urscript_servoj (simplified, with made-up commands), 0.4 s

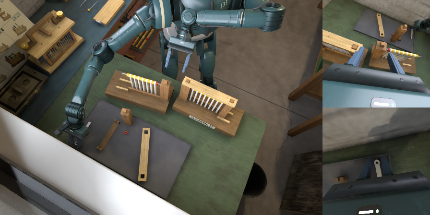R joints 44 65 -32 47 -118 58 13, 501 -725 875, 41 -31 -86, -62 -79 -1, 28. L joints 118 -11 -89 109 -115 78 -82, 327 -202 1101, 63 -40 -66, -52 -85 2, 68. Torso joints 383. Base. Camera 825 -390 1907, -37 10 -92, 22 98 1
right: servoj([0.7677, 1.1419, -0.5610, 0.8192, -2.0648, 1.0144, 0.2215])
right: rq_move(190)
left: servoj([2.0588, -0.1946, -1.5598, 1.9062, -2.0068, 1.3603, -1.4236])
left: rq_move(98)
set_torso([0.383])
set_base([0.000, 0.000, 0.0000])

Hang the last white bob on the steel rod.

right: servoj([0.7657, 1.1436, -0.5645, 0.8260, -2.0734, 1.0113, 0.2293])
right: rq_move(255)
set_base([0.000, 0.000, 0.0001])
